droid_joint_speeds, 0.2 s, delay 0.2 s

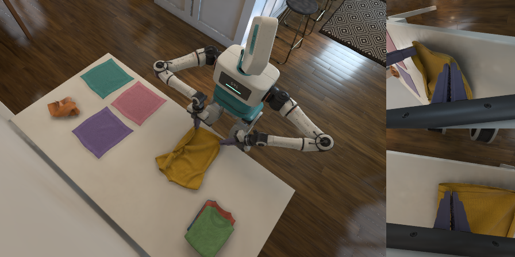R joints 81 35 -85 126 -101 87 -91, 350 -70 830, 7 13 -99, -2 99 13, 3. L joints 89 81 -114 142 -105 28 -112, 336 119 840, 29 -67 -68, -1 71 -71, 3. Torso joints 284. Base. Camera 986 282 2128, -41 -24 -88, -64 77 9

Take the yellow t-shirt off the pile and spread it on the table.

[-0.01, 0.32, 0.17, 0.15, 0.10, -0.17, -0.19, 0.99, 0.05, 0.02, 0.09, 0.07, -0.08, 0.06, 0.15, 0.99, 0.000, 0.000, 0.000, 0.00]
